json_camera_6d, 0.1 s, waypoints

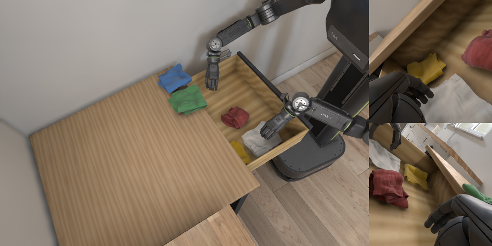R 155 -188 1284, 6 68 73, -11 73 -67, 29, tips 13 19 105, 18 60 106, 3 60 105, -10 61 102, -23 62 92. L 389 34 1166, 3 51 86, 87 -43 23, 56, tips 13 -5 104, 18 -74 105, 3 -74 105, -10 -74 102, -23 -75 92. Base. Camera 1802, -9 -48 -87
{"right": {"position": [0.155, -0.188, 1.284], "rotation": [0.992, 0.042, -0.122, -0.114, 0.731, -0.673], "gripper": 0.029, "thumb": [0.013, 0.019, 0.105], "index": [0.018, 0.060, 0.106], "middle": [0.003, 0.060, 0.105], "ring": [-0.010, 0.061, 0.102], "little": [-0.023, 0.062, 0.092]}, "left": {"position": [0.389, 0.034, 1.166], "rotation": [-0.487, -0.743, 0.460, 0.873, -0.430, 0.229], "gripper": 0.056, "thumb": [0.013, -0.005, 0.104], "index": [0.018, -0.074, 0.105], "middle": [0.003, -0.074, 0.105], "ring": [-0.010, -0.074, 0.102], "little": [-0.023, -0.075, 0.092]}, "base": [0.000, 0.000, 0.000]}

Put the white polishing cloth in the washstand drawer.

{"right": {"position": [0.155, -0.188, 1.284], "rotation": [0.992, 0.039, -0.121, -0.111, 0.733, -0.672], "gripper": 0.029, "thumb": [0.013, 0.019, 0.105], "index": [0.018, 0.060, 0.106], "middle": [0.003, 0.060, 0.105], "ring": [-0.010, 0.061, 0.102], "little": [-0.023, 0.062, 0.092]}, "left": {"position": [0.388, 0.033, 1.162], "rotation": [-0.488, -0.741, 0.461, 0.872, -0.431, 0.231], "gripper": 0.057, "thumb": [0.013, -0.005, 0.104], "index": [0.018, -0.074, 0.105], "middle": [0.004, -0.074, 0.104], "ring": [-0.010, -0.074, 0.102], "little": [-0.023, -0.076, 0.092]}, "base": [0.000, 0.000, 0.000]}
